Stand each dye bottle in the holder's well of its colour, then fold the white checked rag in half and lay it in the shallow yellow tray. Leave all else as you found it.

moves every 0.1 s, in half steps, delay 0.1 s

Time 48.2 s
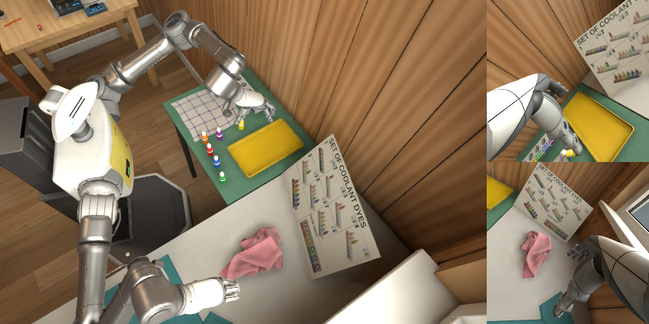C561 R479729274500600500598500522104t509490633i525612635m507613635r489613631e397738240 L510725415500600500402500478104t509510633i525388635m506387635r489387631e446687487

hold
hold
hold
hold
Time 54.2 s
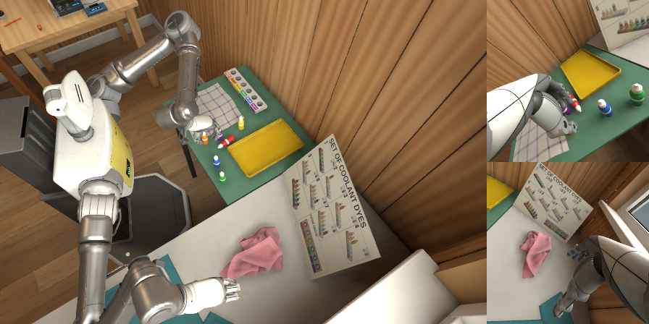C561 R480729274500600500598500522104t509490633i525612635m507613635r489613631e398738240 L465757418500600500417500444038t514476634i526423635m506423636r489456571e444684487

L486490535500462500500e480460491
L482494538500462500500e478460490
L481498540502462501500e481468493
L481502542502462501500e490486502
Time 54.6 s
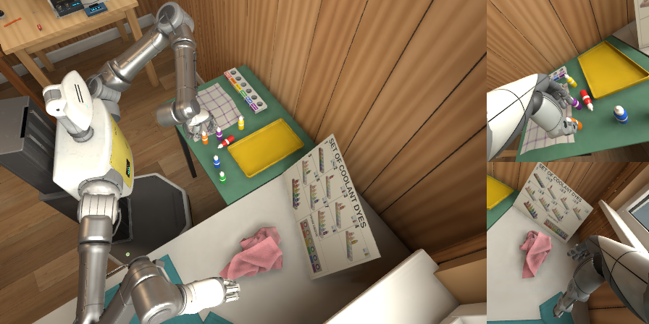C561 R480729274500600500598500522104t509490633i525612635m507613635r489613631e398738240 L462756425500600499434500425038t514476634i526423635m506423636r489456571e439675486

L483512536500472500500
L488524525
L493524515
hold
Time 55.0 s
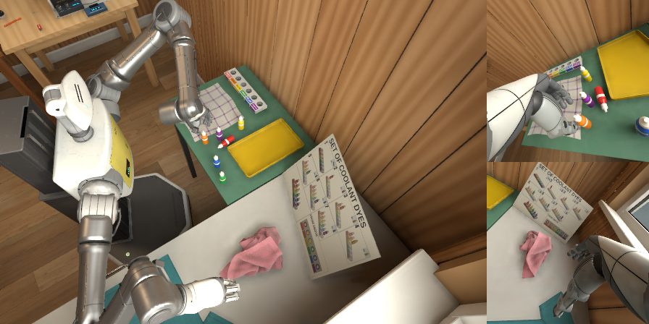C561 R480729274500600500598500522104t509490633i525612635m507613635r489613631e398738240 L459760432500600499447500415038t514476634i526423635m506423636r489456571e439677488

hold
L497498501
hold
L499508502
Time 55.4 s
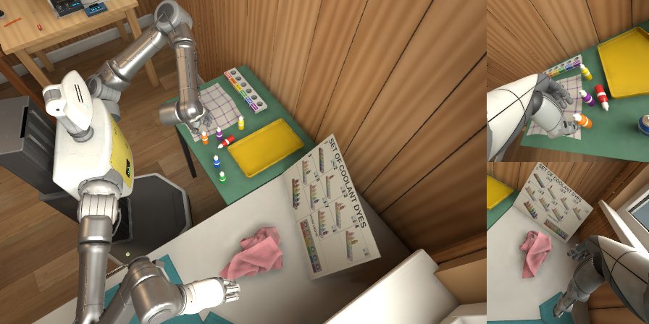C561 R480729274500600500598500522104t509490633i525612635m507613635r489613631e398738240 L459761432500600500446500416038t514476634i526423635m506423636r489456571e440677488

L497520501
L497536501
L499552502t500498500i500501500m500501500
L497554501t501495500i500504500m500504500
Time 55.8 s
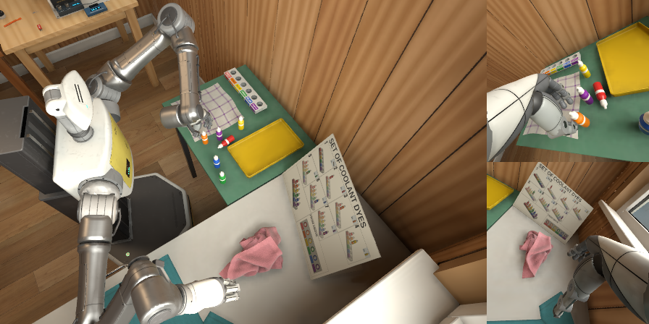C561 R480729274500600500598500522104t509490633i525612635m507613635r489613631e398738240 L460770432500600500446500416036t514475634i526423635m506423636r489456571e443682487

L497542501t501494500i500505500m500505500
L497524501t501495500i500505500m500505500
L496510503t501496500i500505500m500505500
L496504503t501496500i500505500m500505500
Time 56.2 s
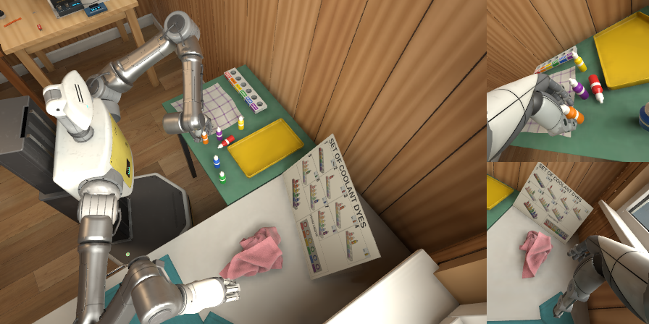C561 R480729274500600500598500522104t509490633i525612635m507613635r489613631e398738240 L459775432500600500446500416025t515470634i526429636m506429636r489456571e446686486

L499504502t501496500i500506500m500505500
Lt500501500i500501500m500506500
Lm501503500
Lt501494499i499503499m500501499r500500499
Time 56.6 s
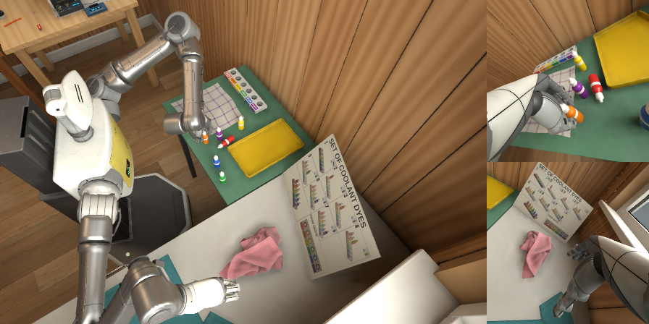C561 R480729274500600500598500522104t509490633i525612635m507613635r489613631e398738240 L460775432500600500446500416021t515470635i526431636m507434636r489456571e446686485

Lt501488497i499506498m500502498r500500497
Lt501491498i499504499m500501499
L497488501t501491498i499505499m500503499r500500497
L497474501500502500500t501492498r500500497
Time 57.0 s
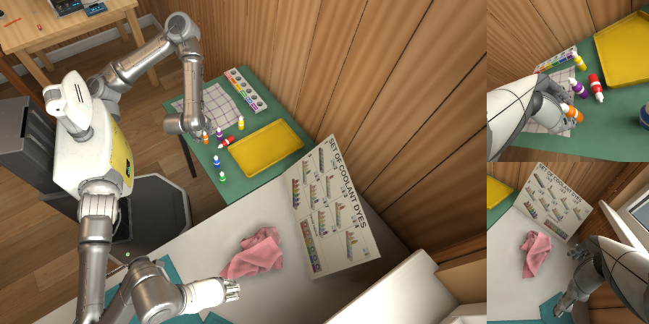C561 R480729274500600500598500522104t509490633i525612635m507613635r489613631e398738240 L460775432500600500446500416019t516468634i526432636m507433636r489456568e446686486

L498448504500504500500t501492498i499506498m500504498r500500497
L499420506500508500500t501491498r500500497e458448518
L504408520501510498500t501491498r500499497
L512410541500512500500t501491498r500499497
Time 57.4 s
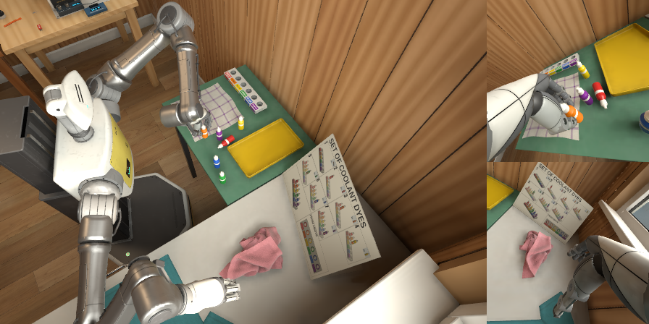C561 R480729274500600500598500522104t509490633i525612635m507613635r489613631e398738240 L460760434501600500442500419019t516468634i526432635m507434635r489456564e438676491

L522434566500512500500t501489497r500499497
L533466586500514500500t501488497i499507499m500504499
L538488597500514500500t501488497r500499498
L539496600501514498500t501489497i499507498
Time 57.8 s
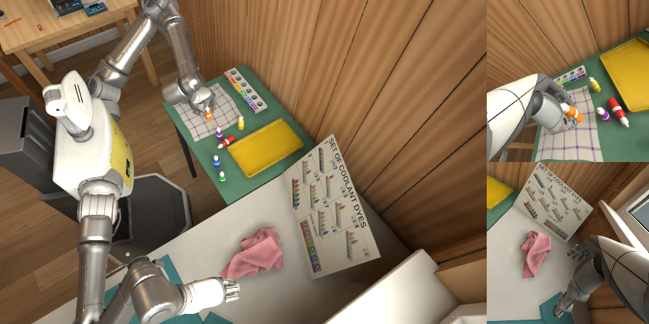C561 R480729274500600500598500522104t509490633i525612635m507613635r489613631e398738240 L467751450500600500434499425019t516467634i526432636m507433635r489455561e423677510

L538498599501514498500t501489497m499505498r500498499
L536500598501514498500e434526566
L538500599501514498500e434524557
L538500599501514498500e437526550
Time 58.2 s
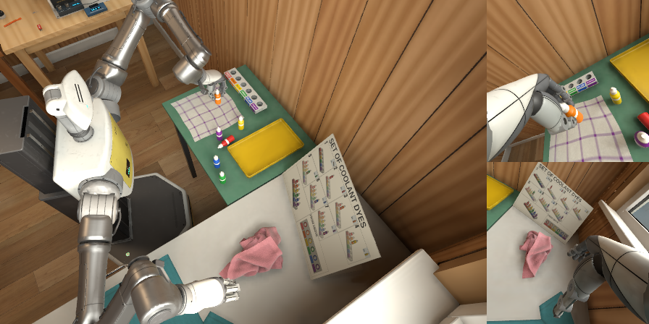C561 R480729274500600500598500522104t509490633i525612635m507613635r489613631e398738240 L477751474500600500425500433018t516467634i526432636m506434635r489453560e408682525

L538498599501514498500
L538500599500514500500
L538500599501514498500
L538500599501512498500
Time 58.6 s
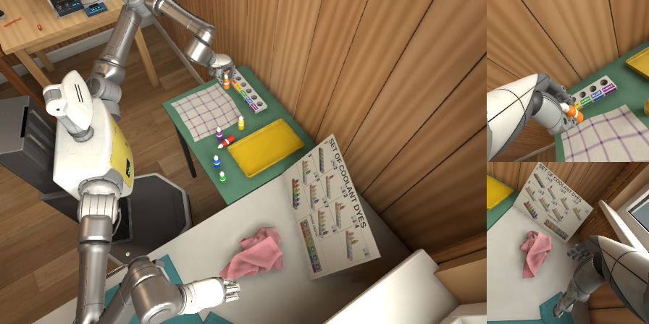C561 R480729274500600500598500522104t509490633i525612635m507613635r489613631e398738240 L484751493499600500419500441018t516467634i526432636m506434635r489453560e397689533

L538502599501510498500
L538508597501508498500t501489497
L532532583499506497500t501489497e492520512
L524560562t501489497
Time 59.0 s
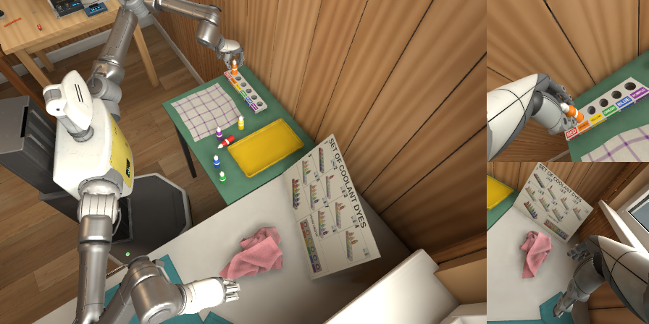C561 R480729274500600500598500522104t509490633i525612635m507613635r489613631e398738240 L492754513499600500416500446018t516467634i526432636m506434635r489453560e392694537

L514566535t501489497
L507552514t501489497
L500530500t501489497
Lt501489497
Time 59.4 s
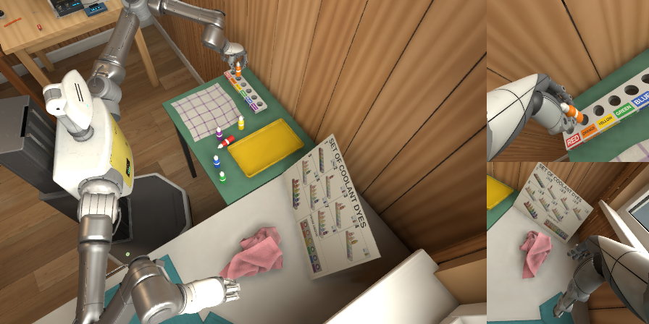C561 R480729274500600500598500522104t509490633i525612635m507613635r489613631e398738240 L494765518500600500416500446018t516467634i526432636m506434635r489453560e393697538

L498500499t501489497
Lt501489497m500504498
Lt501489497
L498500499t500489497
Lt500489497
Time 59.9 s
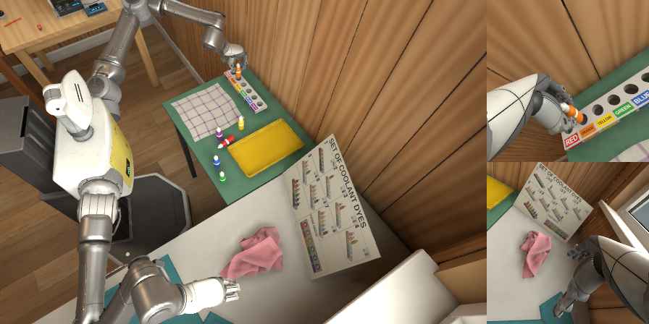C561 R480729274500600500598500522104t509490633i525612635m507613635r489613631e398738240 L494765518500600500416500446018t516467634i526432636m506434635r489453560e393697538

L498500499t500489497
Lt500489497
Lt500489497
L498498499t500489497
Lt500489497
L498500499t500489497
L496506498t500489497m500503499
L497514496t500489497
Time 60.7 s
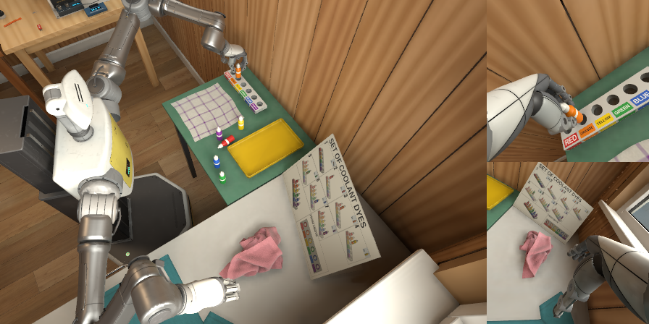C561 R480729274500600500598500522104t509490633i525612635m507613635r489613631e398738240 L494765518500600500416500446018t516467634i526432636m506434635r489453560e394698538

L499522497t500489497
L498526499t500489497
L497526501t500489497
L497520501t500492498i499505498m500503499
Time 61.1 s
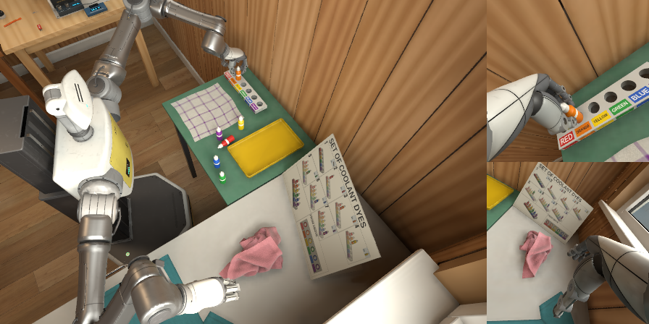C561 R480729274500600500598500522104t509490633i525612635m507613635r489613631e398738240 L494771517500600500416500446018t516467634i526432636m506434635r489453560e395699538

L497512501t500498500i500502500m500501500
L497506501t500501500i500499500m500499500
hold
Li500499500m500499500
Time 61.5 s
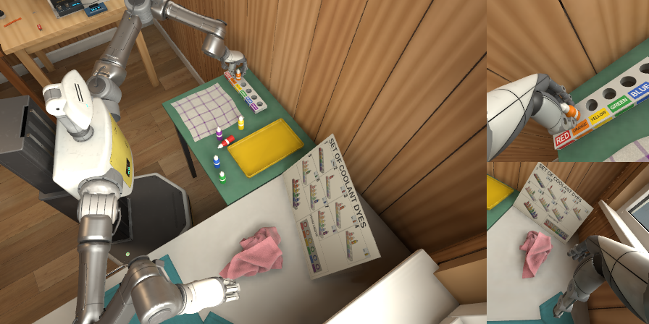C561 R480729274500600500598500522104t509490633i525612635m507613635r489613631e398738240 L494773517500600500416500446021t515469634i526431636m506433635r489453560e395700539

Lt500501500i500499500m500499500
Lt499503500i500496500m500496500
Lt499507500i500493500m500492500r500502504
Lt499507500i499493500m500491500r500501505
